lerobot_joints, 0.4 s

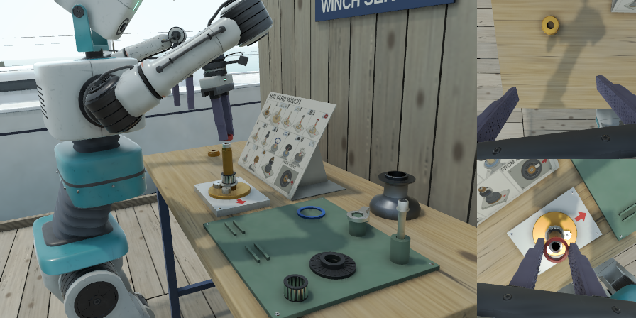R joints 121 23 -102 110 -68 87 -47, 384 -80 188, 7 -10 -99, -78 -63 1, 40. L joints 109 64 -89 93 -80 108 -149, 450 379 219, 0 0 -100, 0 -100 0, 128. Torso joints 365. Base. Camera -129 -1034 429, 48 83 -28, 86 -51 -5
{"right_j1.pos": 121.4, "right_j2.pos": 23.5, "right_j3.pos": -102.2, "right_j4.pos": 109.7, "right_j5.pos": -67.6, "right_j6.pos": 86.9, "right_j7.pos": -47.5, "right_grip.pos": 31, "left_j1.pos": 109.2, "left_j2.pos": 63.6, "left_j3.pos": -88.5, "left_j4.pos": 93.1, "left_j5.pos": -80.0, "left_j6.pos": 108.0, "left_j7.pos": -148.7, "left_grip.pos": 100, "t1.pos": 364.6, "forward.pos": 0.0, "left.pos": 0.0, "turn_left.pos": 0.0}

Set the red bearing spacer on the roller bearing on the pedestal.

{"right_j1.pos": 119.0, "right_j2.pos": 23.4, "right_j3.pos": -103.9, "right_j4.pos": 111.3, "right_j5.pos": -70.6, "right_j6.pos": 84.6, "right_j7.pos": -46.1, "right_grip.pos": 24, "left_j1.pos": 109.2, "left_j2.pos": 63.6, "left_j3.pos": -88.5, "left_j4.pos": 93.1, "left_j5.pos": -80.0, "left_j6.pos": 108.1, "left_j7.pos": -148.7, "left_grip.pos": 100, "t1.pos": 364.6, "forward.pos": -0.1, "left.pos": 0.0, "turn_left.pos": 0.0}
